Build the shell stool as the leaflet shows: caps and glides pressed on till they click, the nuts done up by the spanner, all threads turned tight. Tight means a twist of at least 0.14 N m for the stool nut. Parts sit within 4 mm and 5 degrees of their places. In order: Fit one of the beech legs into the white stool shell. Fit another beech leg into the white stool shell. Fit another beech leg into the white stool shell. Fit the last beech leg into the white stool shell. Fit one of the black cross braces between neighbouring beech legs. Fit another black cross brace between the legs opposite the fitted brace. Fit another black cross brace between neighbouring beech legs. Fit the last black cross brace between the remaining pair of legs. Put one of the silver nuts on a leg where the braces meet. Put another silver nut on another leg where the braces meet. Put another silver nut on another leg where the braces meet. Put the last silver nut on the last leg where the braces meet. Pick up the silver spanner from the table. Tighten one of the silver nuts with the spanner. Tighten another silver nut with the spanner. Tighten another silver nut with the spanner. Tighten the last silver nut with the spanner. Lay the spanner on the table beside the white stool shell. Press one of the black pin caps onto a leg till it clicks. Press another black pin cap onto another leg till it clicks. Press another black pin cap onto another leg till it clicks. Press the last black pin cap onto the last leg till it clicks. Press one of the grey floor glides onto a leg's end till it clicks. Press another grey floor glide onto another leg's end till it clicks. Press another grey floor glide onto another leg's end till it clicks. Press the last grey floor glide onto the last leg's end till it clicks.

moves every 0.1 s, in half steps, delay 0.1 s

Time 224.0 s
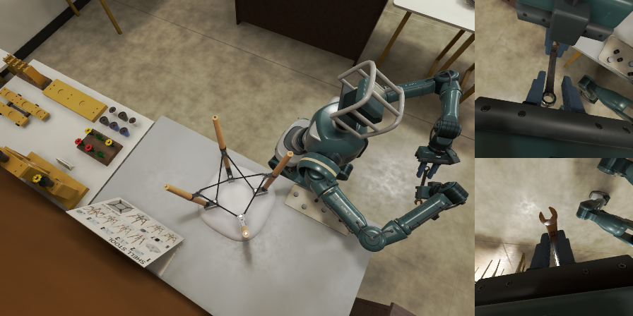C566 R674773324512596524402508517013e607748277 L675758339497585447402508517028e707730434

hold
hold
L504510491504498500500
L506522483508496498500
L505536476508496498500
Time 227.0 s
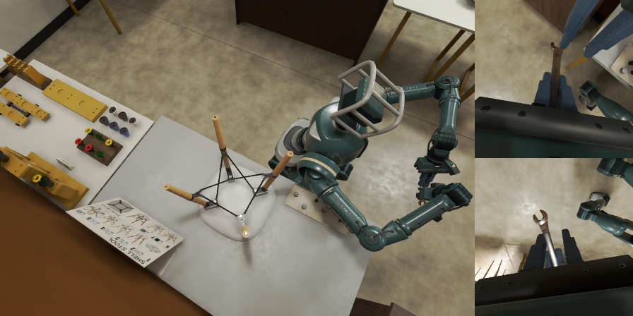C566 R673766321512597523402508520027e606745277 L684773335502584446400499496013e709737434

R462478499512536505500 L575552531485448527500
R454510508518550503500e444510470 L572548528486452524500
R458532519522558501500 L560540523489458520500
R469542530525560499500 L543528519493468516500e498516536
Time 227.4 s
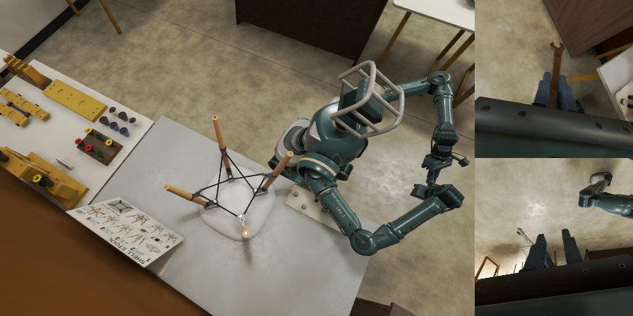C566 R664766322520594529415501553027e595747272 L699784341507579439410478462013e711747448

R482552540528560496500 L523516512498484508500
R493560548528560493500 L506504503498496501500
R505562557529558490500
R515558563530556488500
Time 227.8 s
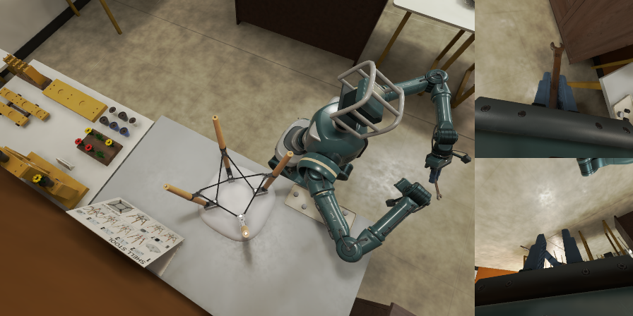C566 R662779333539585534447491584027e586755268 L702786343508578438414474456013e710747450

R522554570532556484500
R531546579536552482500
R542536593536542479500
R554528605535532477500
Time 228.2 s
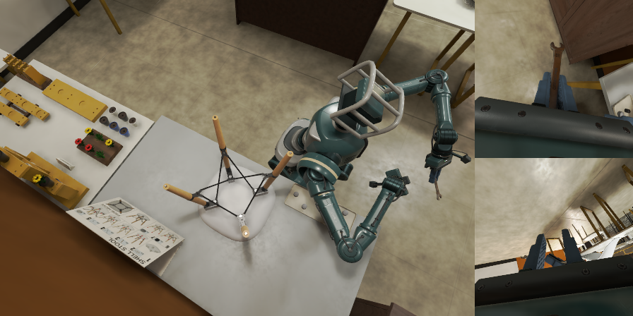C566 R669789350563569535479473594027e593764270 L702786343508578438414474456013e710747450

R561522610532520475500
R564518608527512475500
R566516607525504476500e576582572
R568518606525496476500
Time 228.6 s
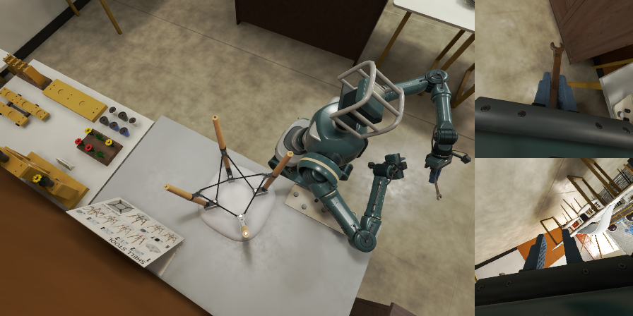C566 R682793375577548541481455587027e613781283 L702786343508578438414475456013e710747450

R568522606525486479500
R565526606526476481500e531566570
R563530607526462481500e530536556
R558534601527452482500e541496548
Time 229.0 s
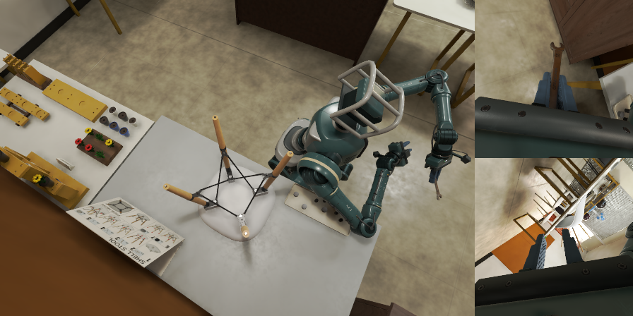C566 R696798399573526563458444571027e621794298 L702786343508578438414475456013e710747450

R548532588524448489500
R539524572518448495500
R532514551511456496500
R524508534506466499500
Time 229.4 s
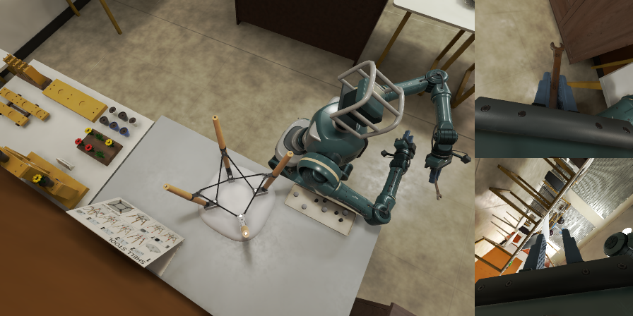C566 R704804415545511589433438541027e635778309 L702786343508578438414475456013e710747450

R512504521503480501500
hold
hold
hold
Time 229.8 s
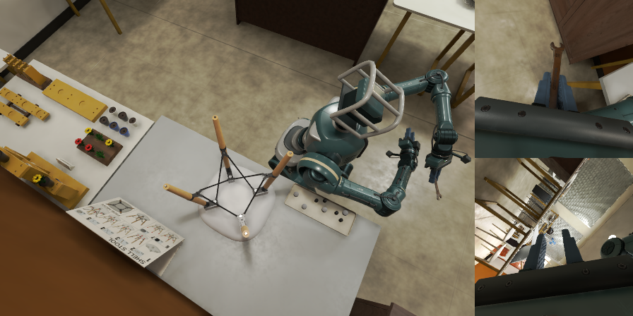C566 R705804418537510592430437535027e638773314 L702786343508578438414474456013e710747450

hold
B498501499
B492503495
B484506489
B474510483
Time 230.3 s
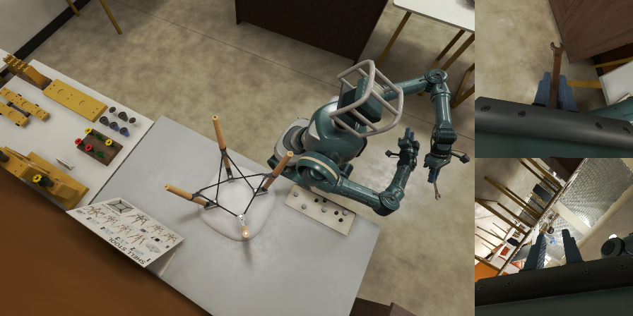C566 R704804419538510592431437536027e635773316 L700786344507578438413474457013e709747451

L500498500 B465513478
B458516474
B452519469
B446521465
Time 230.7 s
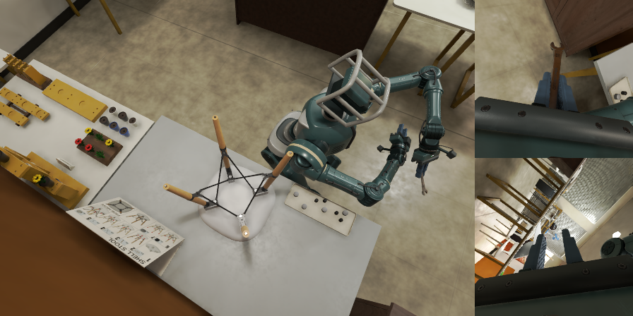C566 R695804426546510588434437541027e619773330 L685786352502578438410474464013e703747458

B442523462
B439525460
B439525460
B438525460
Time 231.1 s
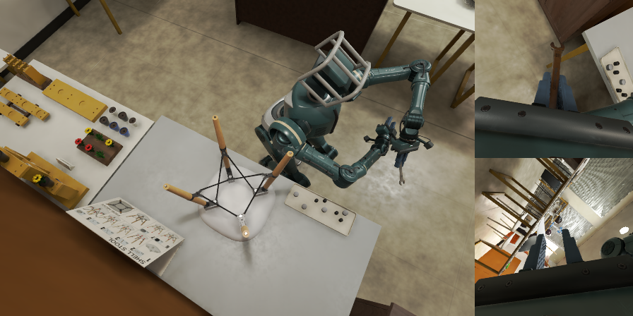C566 R684804438556510582439437549027e596773351 L664786365495578438406474475013e695747468

B439525461
B442524462
B445522464
B450520467
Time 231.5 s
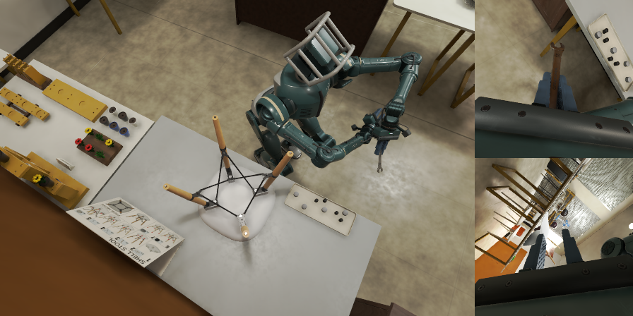C566 R674804451565510575446437556027e576773375 L646786381488578439404475487013e689747480

B456517471
B464514476
B472511482
B480507487
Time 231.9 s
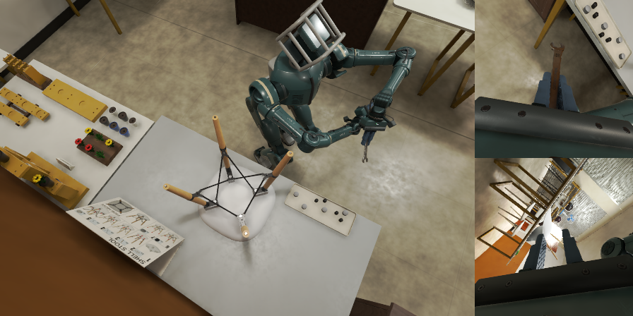C566 R668804460571510570450437560027e565773392 L635786392483578440403475494013e685747488

B489504493
hold
B499497498
B497492495
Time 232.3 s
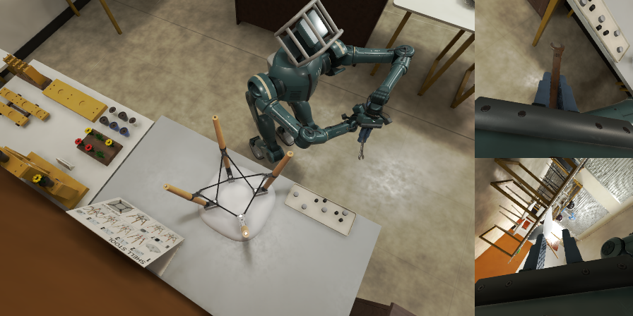C566 R667804461572510569451437560027e563773395 L633786394482578440403474495013e684747489

B495488491
B493485489
B491482486
B489479484
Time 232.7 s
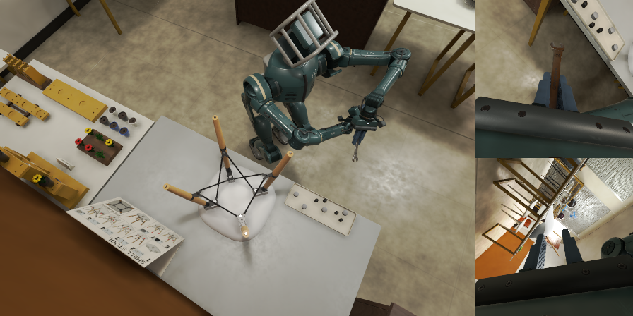C566 R659804457574510567453437562027e553773394 L623786391480578441403474499013e677747484

B488476481
B487473479
B486470477
B485467476
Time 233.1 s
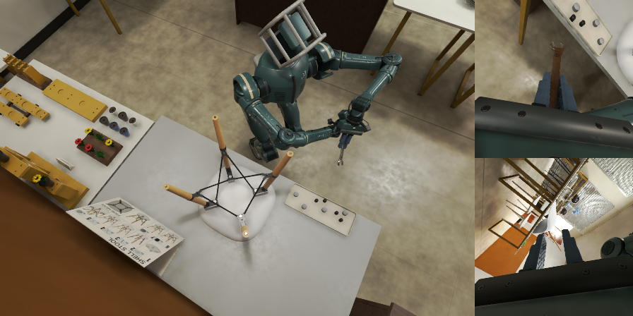C566 R644804450578510562457437565027e534773393 L603786386477578442403474505013e664747475

B484466475
B483465473
B483464472
B483463472
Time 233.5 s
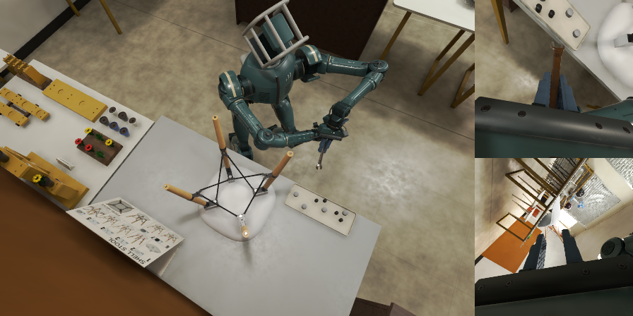C566 R623804441583510555462437568027e509773394 L578786381472578444404474513013e645747465

B482463472
B482463472
B482463472
B483464473
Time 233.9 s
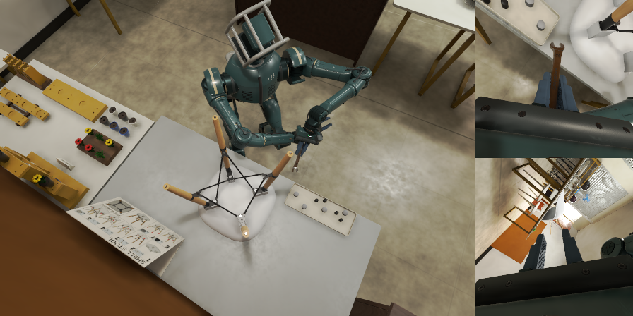C566 R600804435587510548468437571027e482773398 L550786379467578447406474521013e624747456

B484466474
B485467475
B485469476
B486472478
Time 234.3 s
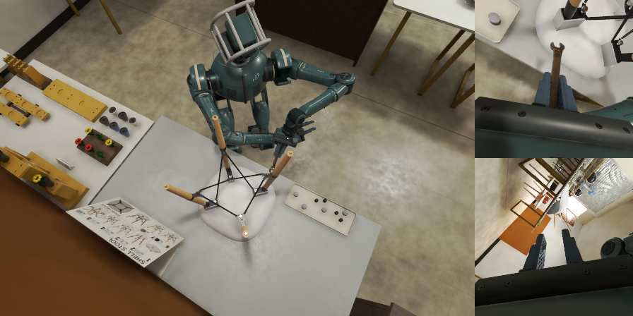C566 R579804430591510541474437573027e459773403 L525786378463578450407475528013e605747450

B488474481
B490477483
B491480485
B492484488
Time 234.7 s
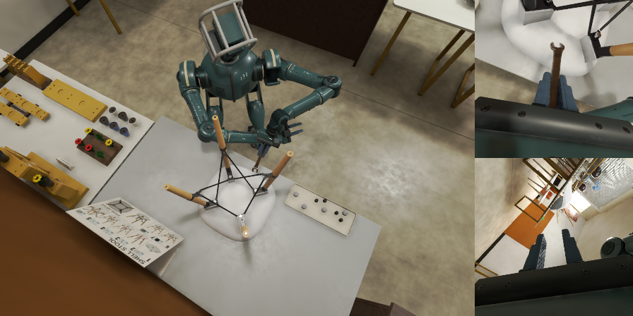C566 R565804428593510536478437575027e443773407 L507786379461578452409475533013e592747447

B494488491
B496492493
B498495496
hold
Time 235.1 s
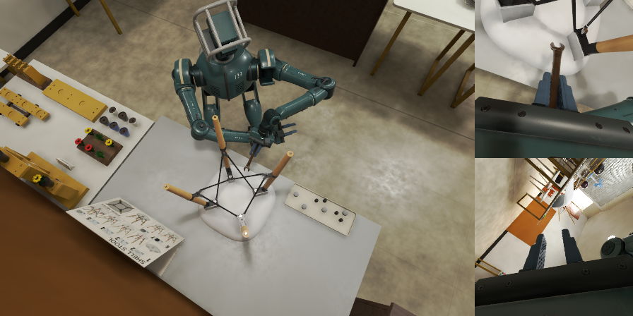C566 R559804428594510534480437575027e437773409 L501786380459578453410475535013e586747446

hold
hold
hold
L514500492492494493500
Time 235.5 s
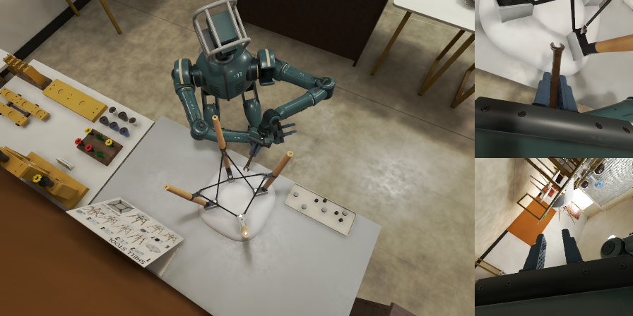C566 R559804428594510534480437575027e437773409 L501786380459578453410474535013e586747446

L528500481482486489500
L532500472481484488500
L530502464484488488500
L516504456489492493500
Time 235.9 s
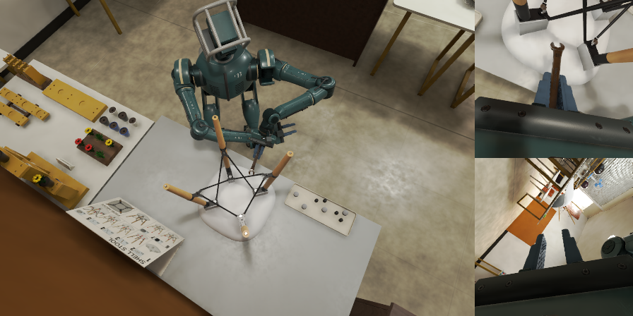C566 R559804428594510534480437575027e437773409 L507786374471574440405486528013e587747446

L503506457
L498504473
hold
L502500499
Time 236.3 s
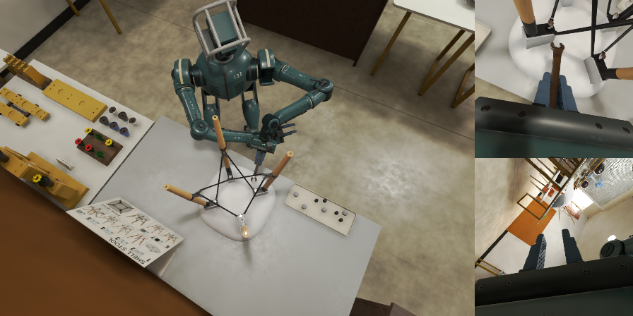C566 R559804428594510534480437575027e437773409 L507787368473574438404488527013e585748443

hold
L500500500
hold
L504496495
L512492484499500503500
L512496477498498504500
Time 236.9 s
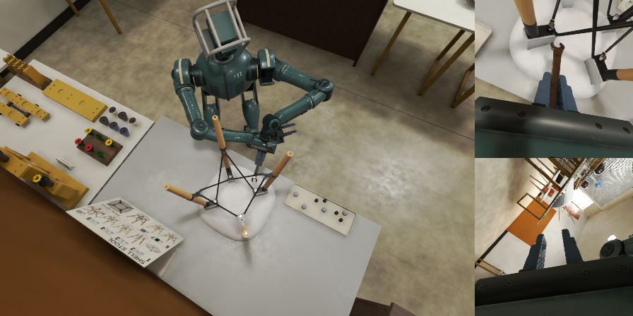C566 R559804428594510534480437575027e437773409 L509786367473573438405487527013e585748444

L505502476
L499504482
hold
hold
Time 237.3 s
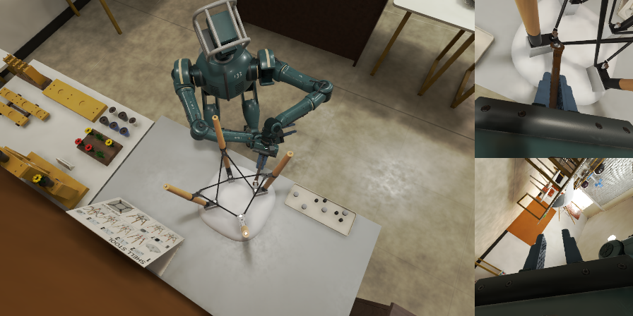C566 R559804428594510534480437575027e437773409 L509787363472572437404487526013e584749442

hold
L521500493500524500500
L538498483500548500500
L548496475501556502500
L539498471499554503500
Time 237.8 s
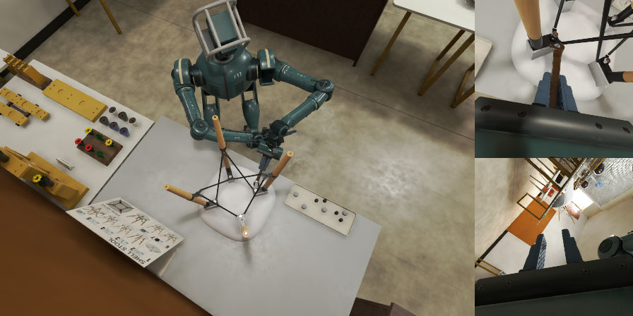C566 R559804428594510534480437575027e437773409 L515786360459573445413487547013e587752446

L528504468498548501500
L514506476497532499500
L502504487497514499500
hold
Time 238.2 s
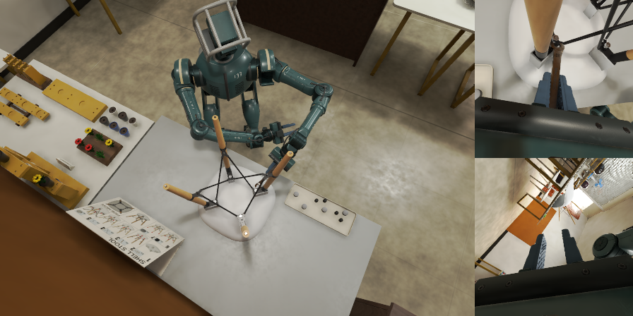C566 R559804428594510534480437575027e437773409 L520787355445572459430487570013e585756443

hold
L499500498
L500500496
L497502495500498500500
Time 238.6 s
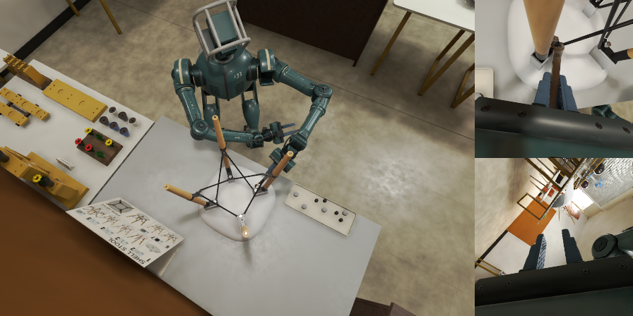C566 R559804428594510534480437575027e437773409 L520787354445572459430487571013e585756442

L495500499500496500500
L493500504500494500500
L489498509500486500500e505482509
L484498512500478500500
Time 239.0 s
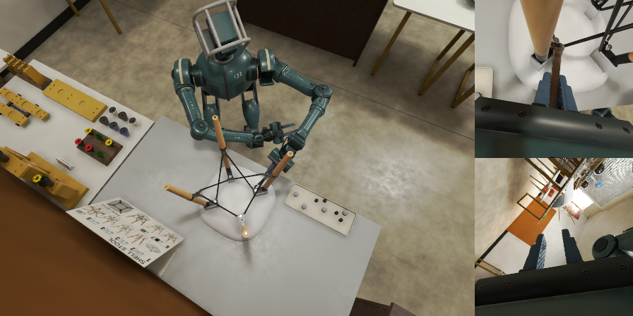C566 R559804428594510534480437575027e437773409 L518788354448572455426487566013e585754443

L483498510500476500500
L484498505501478502500
L488500500501486502500
L494500497500494500500
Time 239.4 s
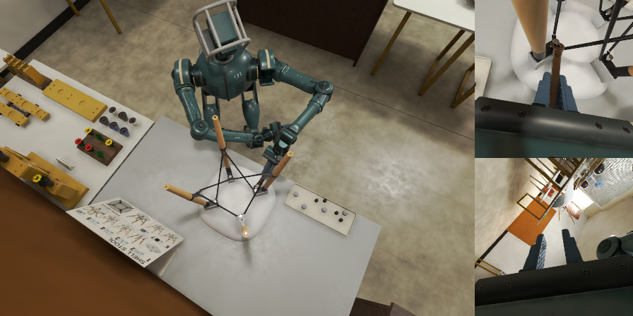C566 R559804428594510534480437575027e437773409 L515787355456572447416487553013e585751443

L502500492500506500500
L511498487501520502500
L521500484500534500500
L523502484498540501500
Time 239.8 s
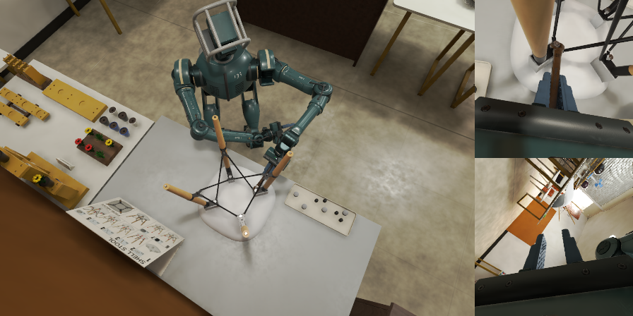C566 R559804428594510534480437575027e437773409 L517787353448572455425486564013e584754442

L516502495497524499500
L508500509499502498500
L491494524501474497500
L476494530501454497500
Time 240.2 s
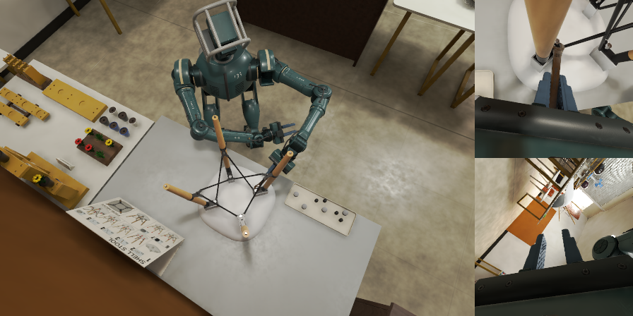C566 R559804428594510534480437575027e437773409 L519787354448573456426487566013e585754443

L468496528500446500500
L463498519500444500500
L460500514500444500500e476480475
L457502509498442501500e462492457
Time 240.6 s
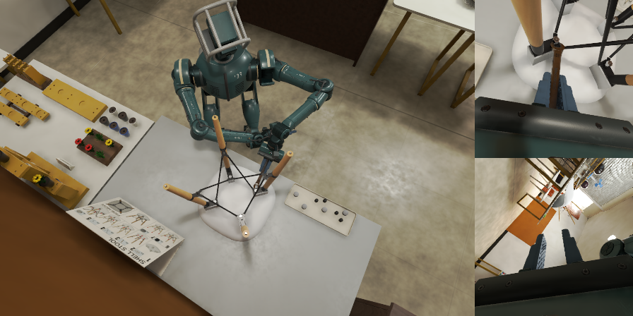C566 R559804428594510534480437575027e437773409 L510787359470573438406488531013e583747442

L462500501499448503500
L478498499499470503500
hold
hold
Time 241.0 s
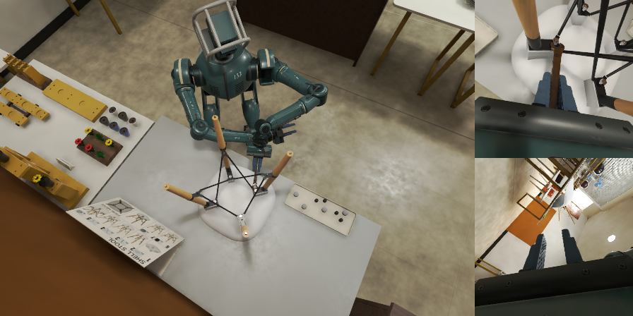C566 R559804428594510534480437575027e437773409 L505787360485572432401486507013e577746436

L500502500500500500500
hold
hold
L487500501500488500500
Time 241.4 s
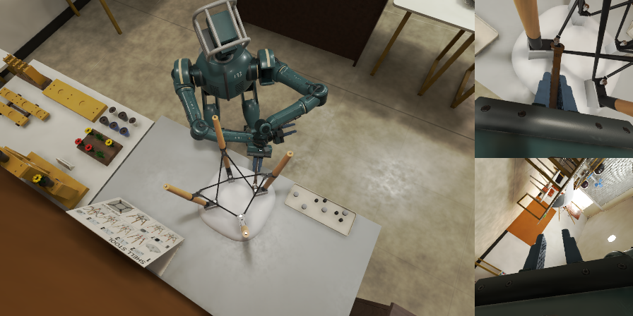C566 R559804428594510534480437575027e437773409 L505787360485572432401486507013e577746436

L477500500502478499500
L473500497500470500500
L475498493500466500500
L479500491500468500500
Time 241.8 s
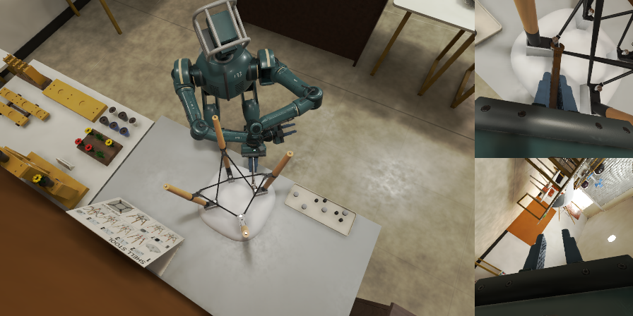C566 R559804428594510534480437575027e437773409 L500787359500573431402486486013e567745429

L483500491500476500500
L492502493498486501500
L498500497
hold
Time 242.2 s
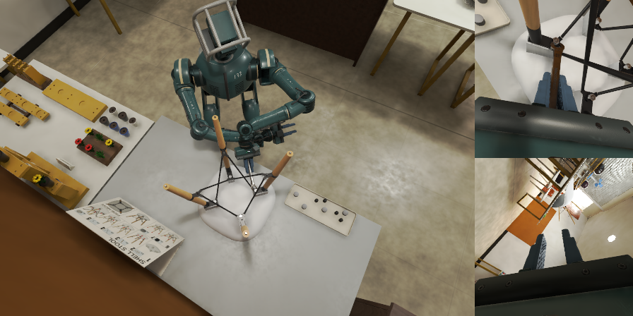C566 R559804428594510534480437575027e437773409 L497787358508573432405486473013e561744425

hold
L501500502499504498500
L507500508499512498500
L525500511500534500500
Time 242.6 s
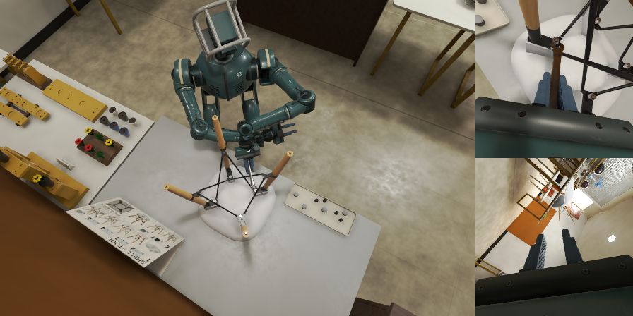C566 R559804428594510534480437575027e437773409 L498787359506573431404486477013e563744426

L538500510500550500500e583508556
L528500505500536500500e556506542
hold
hold
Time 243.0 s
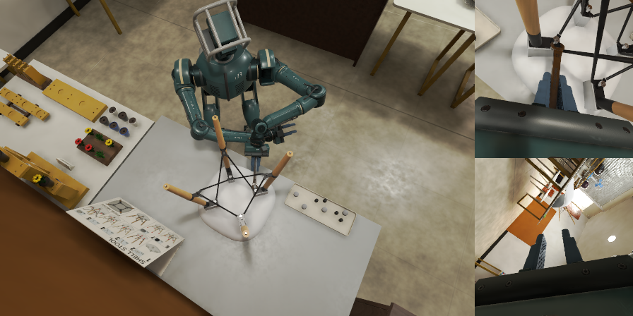C566 R559804428594510534480437575027e437773409 L503787360489573432401487501013e574746434

hold
L501500497
L500500496500498500500
hold
L495498499500494500500
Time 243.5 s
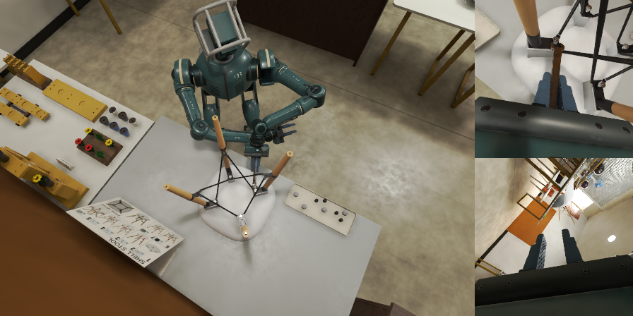C566 R559804428594510534480437575027e437773409 L503787360490573432401487500013e574746433

L485498497500482500500
L478498494500472500500
L477498492500470500500
L483500494498476501500
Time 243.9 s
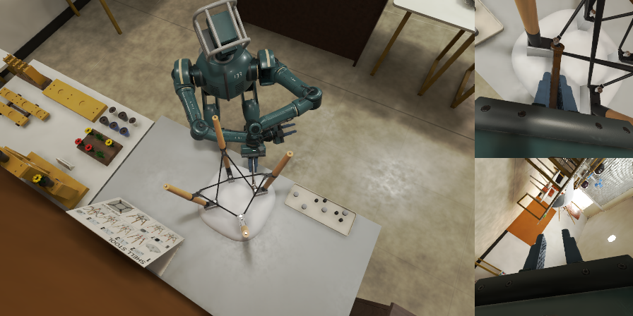C566 R559804428594510534480437575027e437773409 L500787359501573432402487484013e565744427

L491500496498488501500
hold
hold
hold
